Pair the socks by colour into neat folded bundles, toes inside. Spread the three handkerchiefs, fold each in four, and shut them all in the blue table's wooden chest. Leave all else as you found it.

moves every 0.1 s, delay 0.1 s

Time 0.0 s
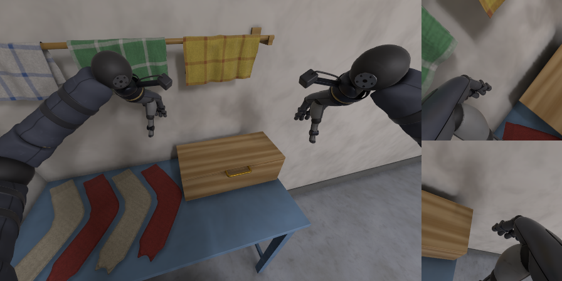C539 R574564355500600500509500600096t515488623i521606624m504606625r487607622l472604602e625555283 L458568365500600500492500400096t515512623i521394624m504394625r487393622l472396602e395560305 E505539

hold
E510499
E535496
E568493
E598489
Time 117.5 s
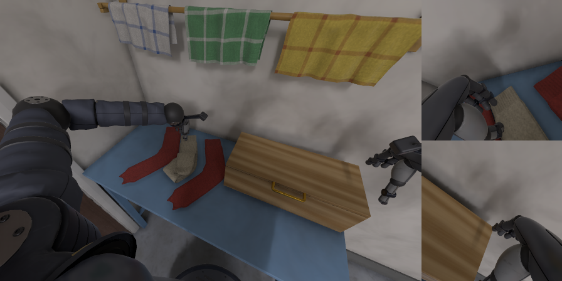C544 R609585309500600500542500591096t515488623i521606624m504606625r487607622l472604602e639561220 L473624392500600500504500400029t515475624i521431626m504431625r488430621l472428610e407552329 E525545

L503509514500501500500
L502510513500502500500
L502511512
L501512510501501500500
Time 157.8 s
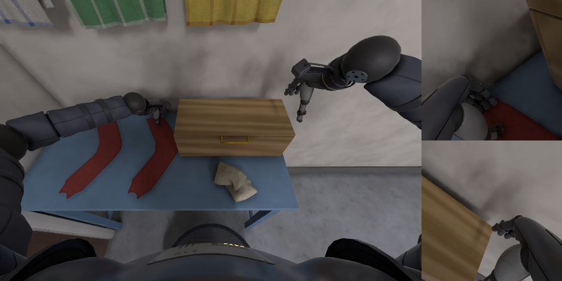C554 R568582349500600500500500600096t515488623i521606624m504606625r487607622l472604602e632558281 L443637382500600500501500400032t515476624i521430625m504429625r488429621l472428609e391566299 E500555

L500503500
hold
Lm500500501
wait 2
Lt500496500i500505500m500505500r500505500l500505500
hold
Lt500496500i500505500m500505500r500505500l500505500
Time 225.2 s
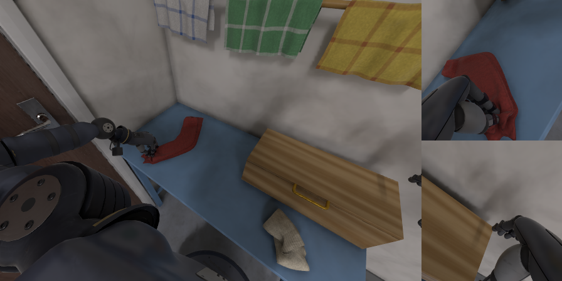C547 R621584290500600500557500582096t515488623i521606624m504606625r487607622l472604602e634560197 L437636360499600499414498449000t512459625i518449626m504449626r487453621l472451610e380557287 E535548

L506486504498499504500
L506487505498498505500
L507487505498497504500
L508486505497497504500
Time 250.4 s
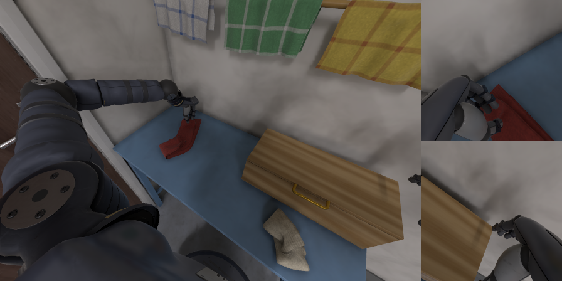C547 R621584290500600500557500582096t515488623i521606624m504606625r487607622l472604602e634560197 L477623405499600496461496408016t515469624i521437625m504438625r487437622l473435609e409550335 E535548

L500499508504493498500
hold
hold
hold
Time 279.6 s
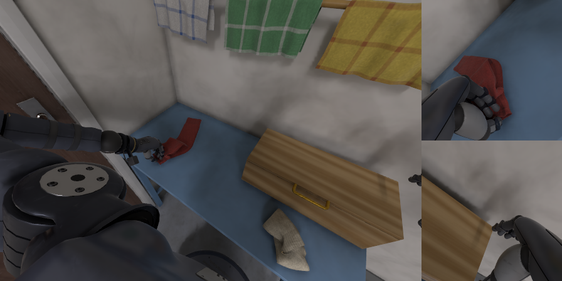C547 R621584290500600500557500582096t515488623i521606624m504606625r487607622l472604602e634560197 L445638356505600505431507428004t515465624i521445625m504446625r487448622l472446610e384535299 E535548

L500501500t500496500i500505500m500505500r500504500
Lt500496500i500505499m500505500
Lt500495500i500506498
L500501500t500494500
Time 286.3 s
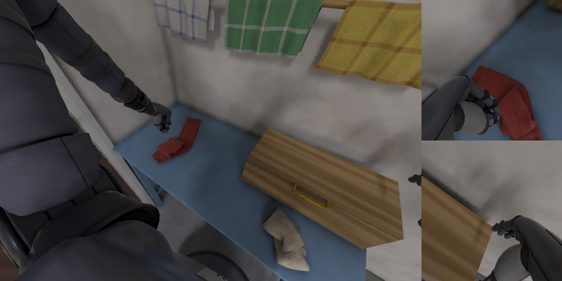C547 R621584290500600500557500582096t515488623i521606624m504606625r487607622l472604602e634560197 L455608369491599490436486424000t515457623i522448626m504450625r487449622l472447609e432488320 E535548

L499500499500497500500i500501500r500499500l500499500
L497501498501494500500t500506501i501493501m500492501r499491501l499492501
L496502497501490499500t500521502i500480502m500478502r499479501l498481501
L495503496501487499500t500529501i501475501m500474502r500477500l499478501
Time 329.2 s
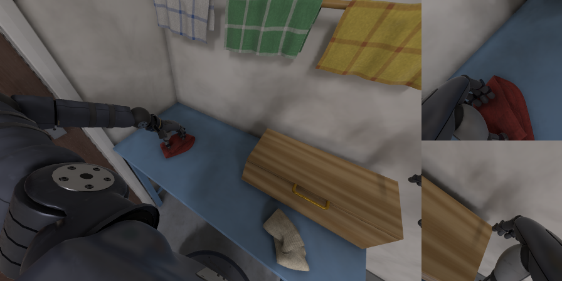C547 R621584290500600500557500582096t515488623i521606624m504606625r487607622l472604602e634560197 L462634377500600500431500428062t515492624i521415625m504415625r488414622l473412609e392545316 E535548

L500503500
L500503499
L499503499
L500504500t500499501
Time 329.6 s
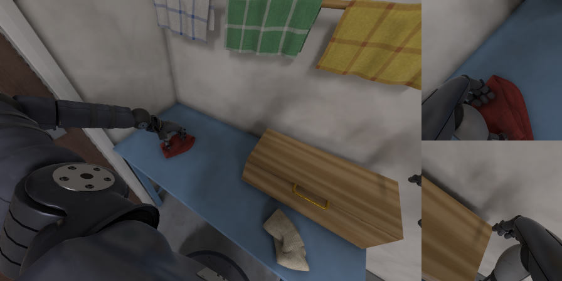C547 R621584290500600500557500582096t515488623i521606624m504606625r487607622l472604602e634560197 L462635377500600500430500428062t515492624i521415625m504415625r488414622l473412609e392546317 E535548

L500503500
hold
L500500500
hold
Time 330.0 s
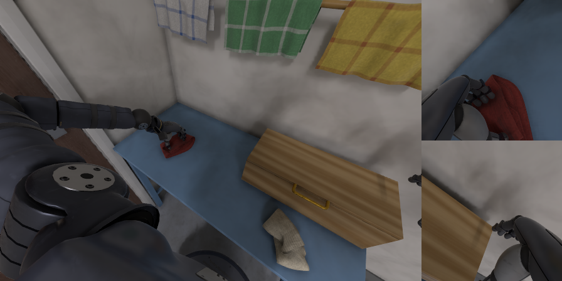C547 R621584290500600500557500582096t515488623i521606624m504606625r487607622l472604602e634560197 L462636377500600500430500428062t515492625i521415625m504415625r488414622l473412609e392546317 E535548

hold
Lt500500499
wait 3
L502500497500501500500
L505500493500502501500
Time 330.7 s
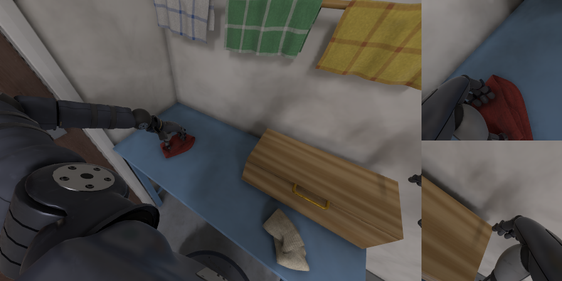C547 R621584290500600500557500582096t515488623i521606624m504606625r487607622l472604602e634560197 L463635376500600500430500429062t514492624i521415625m504415625r488414622l473412609e392546317 E535548

L508500489500504500500t501499500
L511500487500505500500m500499499
L512500485500505500500
L512500485500505500500t501500501
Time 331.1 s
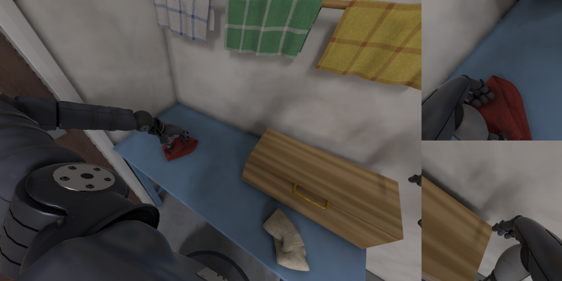C547 R621584290500600500557500582096t515488623i521606624m504606625r487607622l472604602e634560197 L467635371499600500425500434062t514491624i521415625m504414625r488414622l473412609e392546317 E535548

L512501486500505500500m500500501
L512501487500505500500
L510500489500504499500
L507500492500502499500t502500500
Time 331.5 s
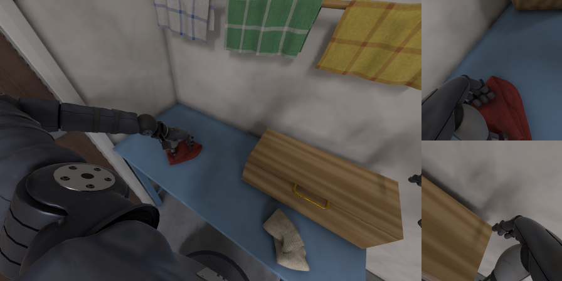C547 R621584290500600500557500582096t515488623i521606624m504606625r487607622l472604602e634560197 L472635365500600500420500439062t514492625i521415625m504414626r488414622l473412609e392547317 E535548

L503501495500501500500
hold
hold
hold
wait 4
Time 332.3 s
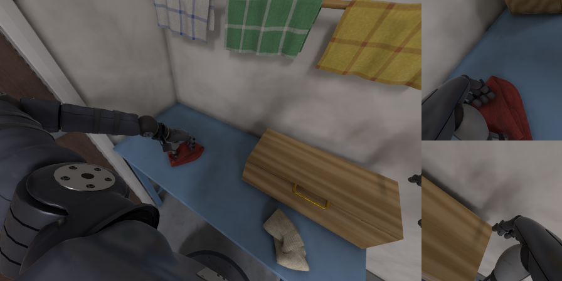C547 R621584290500600500557500582096t515488623i521606624m504606625r487607622l472604602e634560197 L473635364500600500420500440062t515491624i521414625m504414626r488414622l473412609e392547317 E535548

Lt501500499
hold
hold
Lt501501500
hold
hold
hold
hold
Lt500500501
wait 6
L503500495500502500500
L507500490500504500500
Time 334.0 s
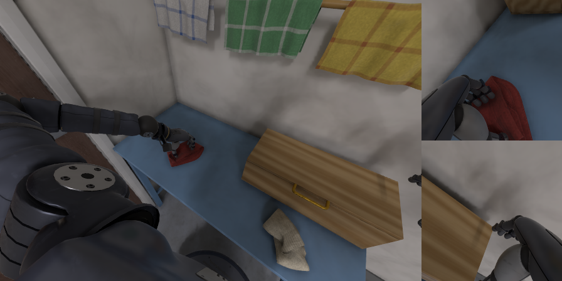C547 R621584290500600500557500582096t515488623i521606624m504606625r487607622l472604602e634560197 L473635363499600500419500441062t515492625i521414625m504414626r488414622l473412609e392547317 E535548

L512500485500506500500t501500500
L515500481500507499500
L517501478500508499500
L517501478500508500500
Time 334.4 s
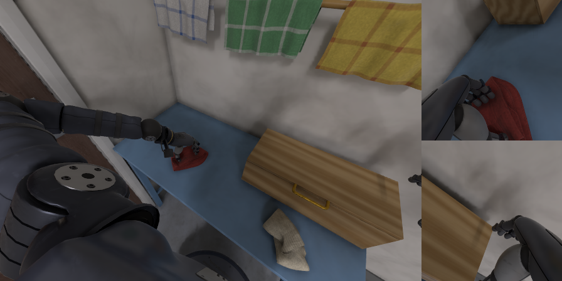C547 R621584290500600500557500582096t515488623i521606624m504606625r487607622l472604602e634560197 L479635355500600500414500450062t515492625i521414625m504414626r488414622l473412609e393548319 E535548

L516500479500508500500
L516500479500508500500
L517501479499509500500
L516501479499509500500t501500499
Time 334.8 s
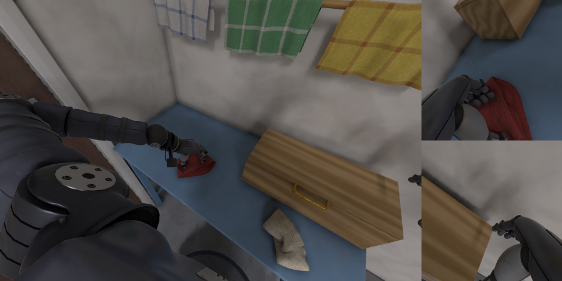C547 R621584290500600500557500582096t515488623i521606624m504606625r487607622l472604602e634560197 L487635346499600500408499461062t515492625i521414625m504414626r488414622l473412609e395551321 E535548

L517500479500509499500
L516500479500509499500
L517500479500510500500
L517500480500510500500t501500500
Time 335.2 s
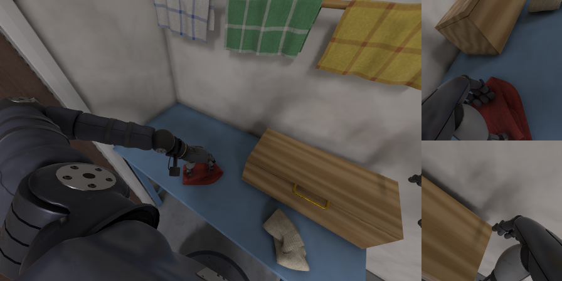C547 R621584290500600500557500582096t515488623i521606624m504606625r487607622l472604602e634560197 L493635338500600500404500473063t515492624i521414625m504414626r488414622l473412609e397555323 E535548

L518500480500509500500
L518500480500508500500t501499501
L519500481500507499500
L520500482500507499500
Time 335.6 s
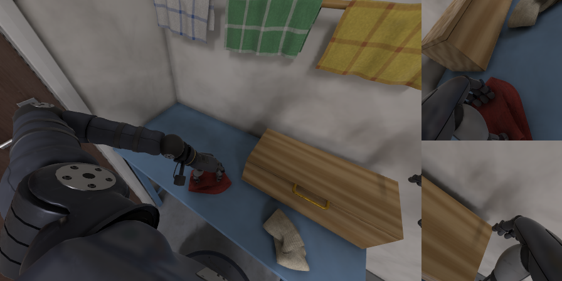C547 R621584290500600500557500582096t515488623i521606624m504606625r487607622l472604602e634560197 L503635328500600500401500488063t515492624i521414625m504414626r488414622l473412609e402563328 E535548

L520501482500507500500e517515512
L520501483500506500500
L520500483500506500500
L520500482500506500500
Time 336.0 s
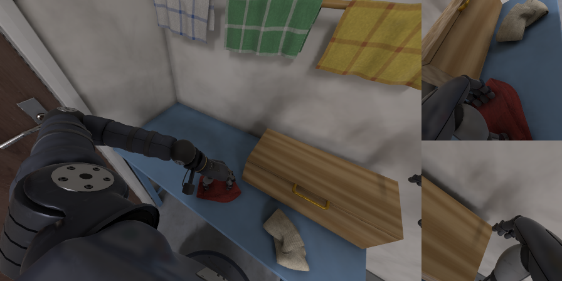C547 R621584290500600500557500582096t515488623i521606624m504606625r487607622l472604602e634560197 L511635320500600500400500498063t515492625i521414625m504414626r488414622l473412609e410570333 E535548

L520500483500506500500
L521500483500506500500
L521500483500505500500t500498500
L520500484499504499500
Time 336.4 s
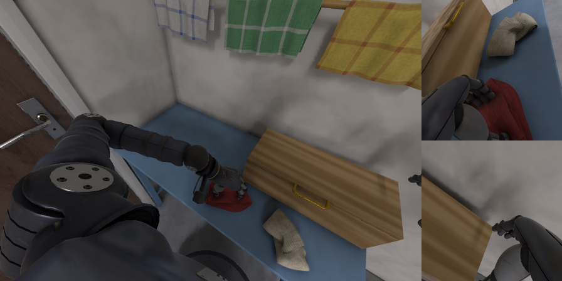C547 R621584290500600500557500582096t515488623i521606624m504606625r487607622l472604602e634560197 L521635312500600500400500507063t515492625i521414625m504414626r488414622l473412609e420578337 E535548

L517500488499504499500
L512500491500503500500
L506501496
L502501499
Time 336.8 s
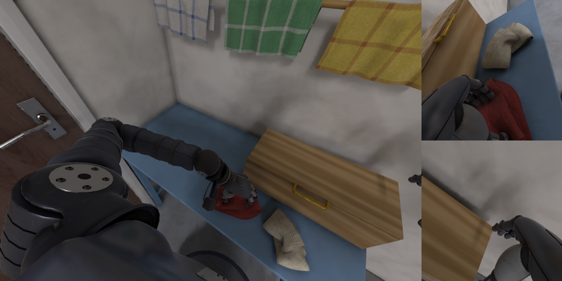C547 R621584290500600500557500582096t515488623i521606624m504606625r487607622l472604602e634560197 L526635308500600500401500511062t515492625i521414625m504414626r488414622l473412609e427582338 E535548

hold
hold
L500500500
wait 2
E498499
E481490
E452475
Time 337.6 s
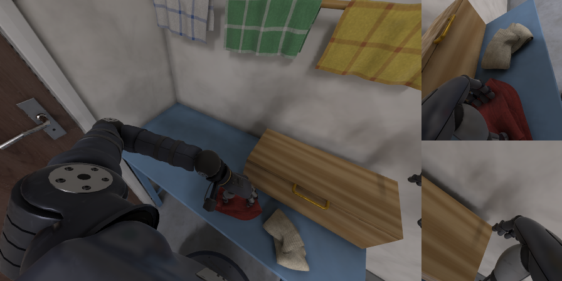C547 R620585292500600500555500583096t515488623i521606624m504606625r487607622l472604602e635560200 L525635309500600500400500509062t515492625i521414625m504414626r488414622l473412609e425582337 E534547

E419457
E395445
E388441
E400448
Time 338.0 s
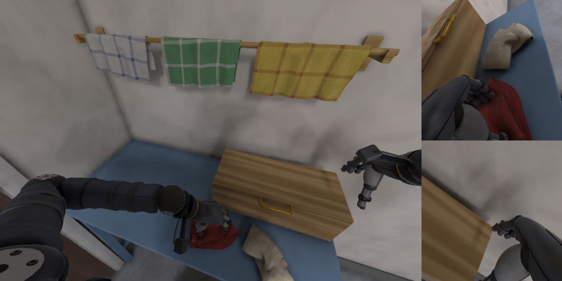C535 R588588330500600500518500598096t515488623i521606624m504606625r487607622l472604602e638564251 L494639308500600500405500469062t515492625i521414625m504414626r488414622l473412609e391586294 E511535

E430463
Lt500499500
hold
hold
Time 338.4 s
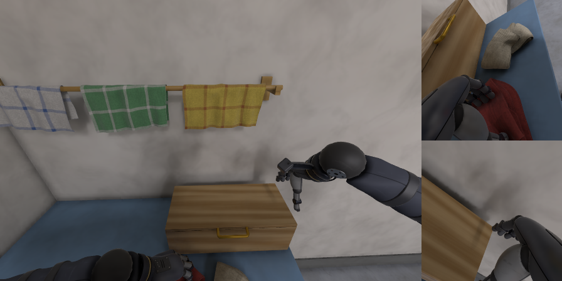C527 R562591346500600500494500600096t515488623i521606624m504606625r487607622l472604602e630567281 L476642302500600500415500447062t515492625i521414625m504414626r488414622l473412609e379588264 E497528

hold
Lt499500499
hold
hold
Lt500499500
hold
hold
Lt500499501
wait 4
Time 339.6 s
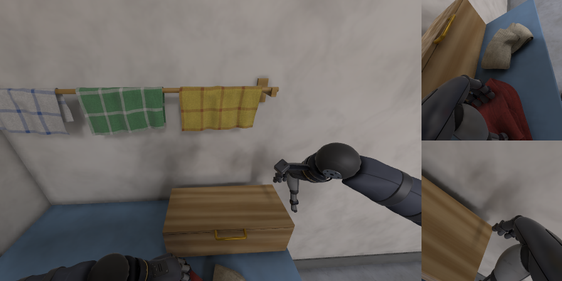C527 R561591346500600500494500600096t515488623i521606624m504606625r487607622l472604602e629567281 L476642302500600500415500447062t515492625i521414625m504414626r488414622l473412609e379588264 E497528

hold
hold
Lt501499500
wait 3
R500499500 L500499500
R500495500e500495500 L500496500e500494500
R500489500e500489500 L500490500e500488500
R500483500e500483500 L500483500e500482500
R500478499e500479500 L500477500t499500500e500479500
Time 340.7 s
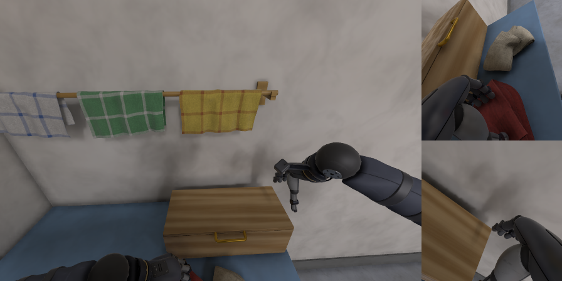C527 R561591346500600500494500600096t515488623i521606624m504606625r487607622l472604602e629567281 L476642302500600500415500447062t515491625i521414625m504414626r488414622l473412609e379588264 E497528

R500473499e500476501 L500473500t500501500e499476501
R500474500e500477501 L500475499e499477501
R500479500e500480501 L500479500e500479500
R500481500e500480500 L500480500e500480499
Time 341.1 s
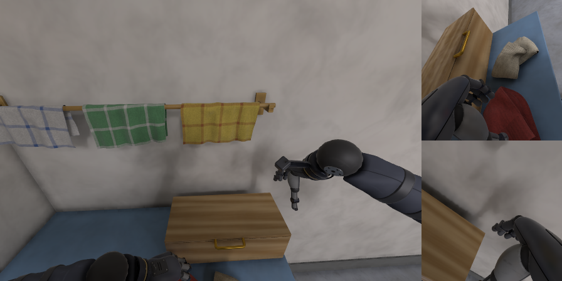C527 R562589346500600500494500600096t515488623i521606624m504606625r487607622l472604602e629566282 L476640302500600500415500447062t515492625i521414625m504414626r488414622l473412609e379587264 E497528

R500479500e500479500 L500479500e500479500
R500479500e500479500 L500480500e500479500
R500479500e500479500 L500480500e500479500
R500479500e500479500 L500479500e500479500
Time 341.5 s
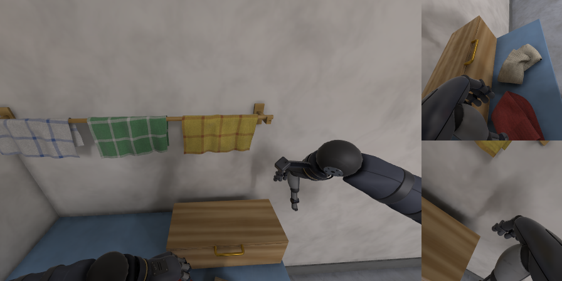C527 R561589346500600500494500600096t515488623i521606624m504606625r487607622l472604602e629566282 L476640302500600500415500447062t515492625i521414625m504414626r488414622l473412609e379588264 E497528

R500479500e500479500 L500479500e500479500
R500480500e500479500 L500479500e500479500
R500483500e501480499 L500483499e500481499
R500489500e501484498 L500489500e500485499
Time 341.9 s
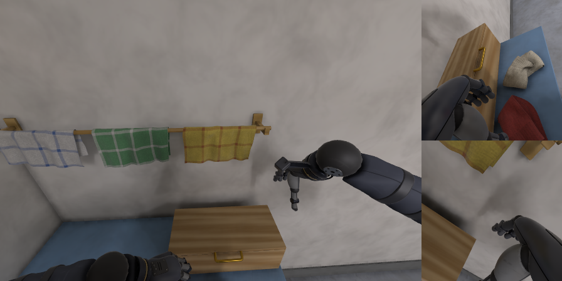C527 R561590346500600500494500600096t515488623i521606624m504606625r487607622l472604602e629566282 L476641302500600500415500447062t515492625i521414625m504414626r488414622l473412609e379588264 E497528

L500496500
R500499500
hold
hold
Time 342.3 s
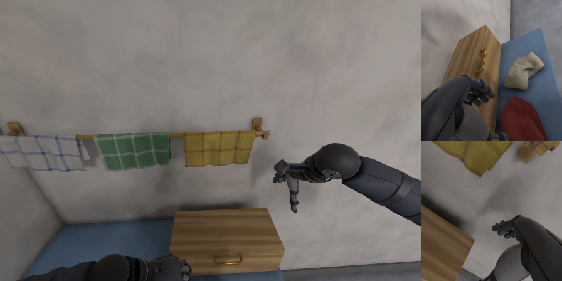C527 R562591346500600500494500600096t515488623i521606624m504606625r487607622l472604602e629566281 L476642302500600500415500447062t515492625i521414625m504414626r488414622l473412609e379588264 E497528

hold
R501500499t500504501i500496501m500496500r500496500l500497502 L494495504501496499500t500496500i500504500m500504500r500504500l500505500
R502501498t500512501i500488501m500488500r500488500l500491505 L487491509502492498500t500489500i500511500m500511500r500511500l500511500
R503502497t500510501i500487501m500488500r500488500 L480486513502488498500t500495500i500503500m500502500r500506500l500505500
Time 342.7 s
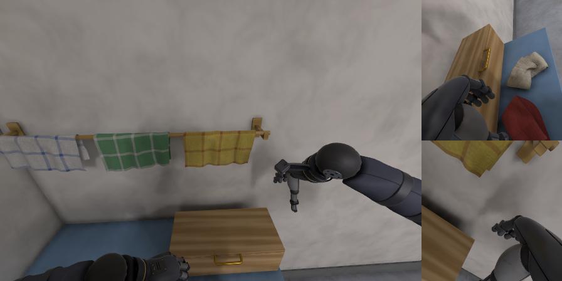C527 R562591346500600500494500600092t515493624i521600626m504601625r488601622l472601604e630566281 L473640304502600501419502442054t515488625i521419625m504419626r488419622l473418609e377586261 E497528

R503502496501500500500t500512500i500489500m500488500r500488500l501491504 L476482517503485497500t500499500i500502500m500502500l500501500
R504502495t500512500i500489500m500488500r500488500l501490503 L475481518504483496500t500497500i500504500m500504500r500503500l500502500
R505502495t500512500i500489500m500488500r500488500l501490502 L476481517504484496500i500505500
R504502496t500512500i500489500m500488500r500488500l500488501 L478481516505485496500t500496500i500504500l500503500
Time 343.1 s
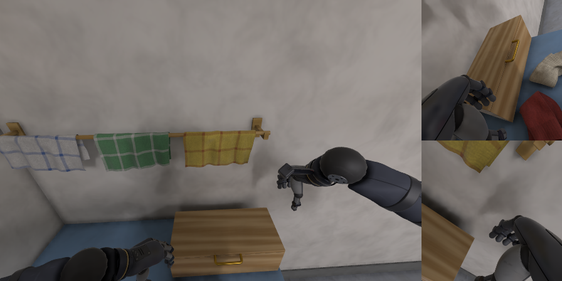C527 R564592344500600501494499600061t515508624i521584626m504585625r488585622l473587609e632566277 L462632312506600507435510424044t515483625i521424625m504424626r488424622l473422609e372580254 E497528

R504502496t500511500i500490500m500489500r500490500l500490500 L480482515505486496500t500493499i500504499m500503499
R504502496501500500500i500496499m500498499r500495500l500495500 L484483515506488496500t500499500i500501500m500501500
R504502496t500499500i500497500m500498500r500497500 L487484515506489496500
R504503496t500502500i500497500m500498500l500499500 L491485513506491496500m500499500
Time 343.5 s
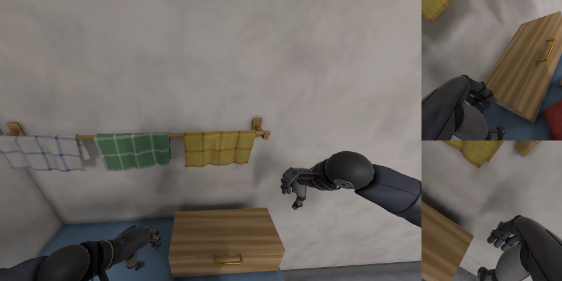C527 R566593342500600502494498600044t515518625i521576625m504578625r488576622l473579609e633565274 L455624319510598518452520415039t515480625i521426625m504426626r488425622l472423609e369575248 E497528

R504503496t501515497i500490499m500493499 L495485512507492496500
R504502496501500500500t500504500i500498500m500499500 L498485512509493496500
R504502496t500498500i500502500m500500501l500499500 L499487512510494496500
R504502496m500502501 L500487511511494495500
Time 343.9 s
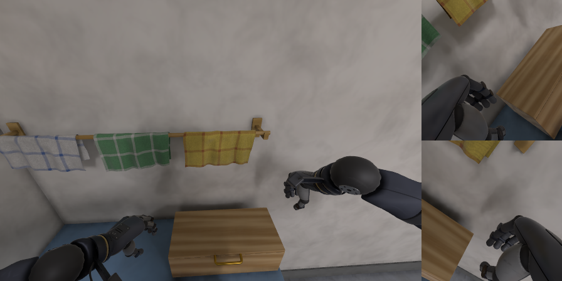C527 R567594341500600503494497600032t515525624i521570625m504574625r488575622l473577609e635565272 L454618324513595530462532413040t515481625i521426625m504425625r488425622l472423609e369575247 E497528

R504502496 L501488511511494495500
R504502496i500501500 L502489512512494495500
R504502496501500500500 L503489512513494495500
R504503496 L503489510514494495500
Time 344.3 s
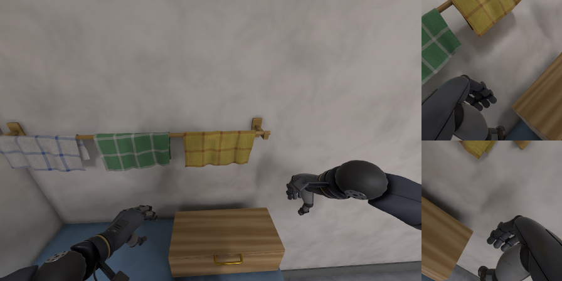C527 R569595339500600503494497600040t515519624i521574625m504575626r488575622l473577609e636564267 L454612331517585549474552419040t515481625i521426625m504425625r488425622l472423609e370581245 E497528

R504503495 L503489510515494495500e506517499
R504502495 L504490510515494495500
R504502496501499500500 L504490509515494495500
R504502497 L504491508515494495500
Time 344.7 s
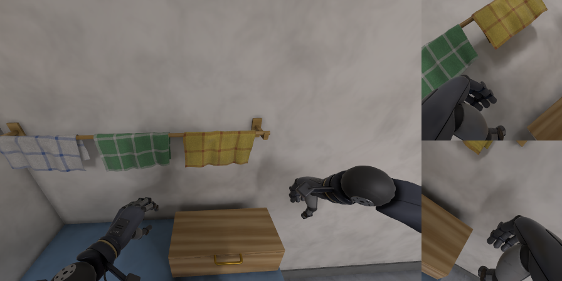C527 R571597337500600504493496600040t515519624i521574625m504575626r488575622l473577609e638562264 L456607336517570569486571431040t515481625i521426625m504425625r488425622l472423609e374590245 E497528

R504502496 L505491507516494496500
R504503495 L505491507516494496500
R504503496 L505492506515495496500
R504502496501500500500 L505492504514495496500e516522500
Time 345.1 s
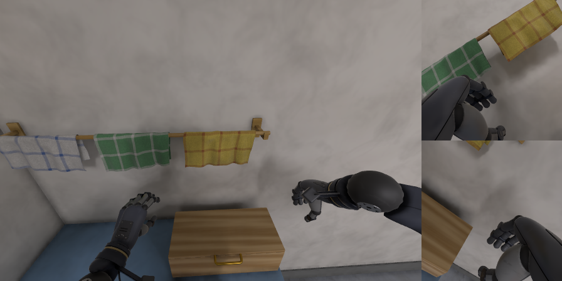C527 R572598336500600504493496600040t515519624i521574625m504575626r488575622l473577609e639561261 L458603339515554583496584446040t515481625i521426625m504425625r488425622l472423609e379599244 E497528

R504502496 L506491502513495497500
R504502496 L506491501513495497500
R504503496 L506492500512495497500
R504503496501500500500 L505493500512496498500
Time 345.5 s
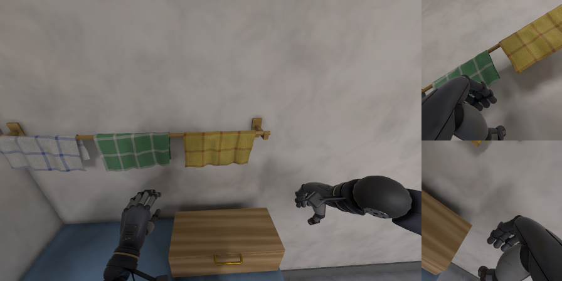C527 R575599334500600505493495600040t515519624i521574625m504575626r488575622l473577609e640559257 L460598340510533594504594466040t515481625i521426625m504425625r488425622l472423609e388611244 E497528

R504502496 L506493500513497498500
R504502496 L506493500514498499500
R504502496 L506493500514499500500
R504502496 L507493500514499500500
